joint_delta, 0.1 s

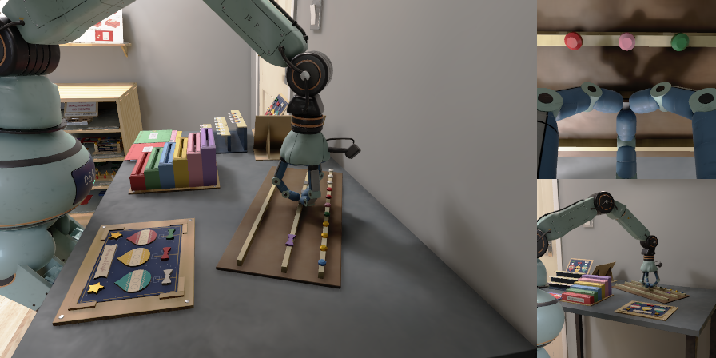R joints 25 50 72 5 50 115, 539 -267 23, 0 0 -100, -79 -61 0, 8, tips 0 -12 133, 10 6 133, -10 6 132. Torso joints 257. Base. Camera 349 -848 336, 18 90 -40, 98 -19 2

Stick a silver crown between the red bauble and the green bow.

R502487502500511489492t500505497i493496495m506497496 B500500500
